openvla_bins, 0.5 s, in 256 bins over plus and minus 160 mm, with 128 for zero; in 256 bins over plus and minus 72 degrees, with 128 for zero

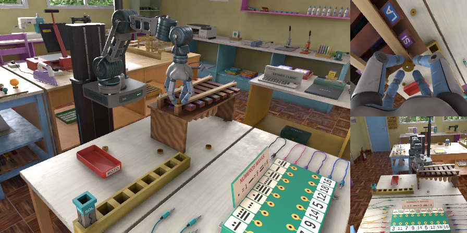R 13 -76 1046, -5 90 43, -53 35 -78, 37, tips 0 -28 157, 27 0 158, 0 27 157, -27 0 158. Base. Camera 642, 5 -90 -44

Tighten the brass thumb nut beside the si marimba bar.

128 128 128 133 32 82 57 128 128 128 128 128 128 128 128 128 128 128 128 128 128 128
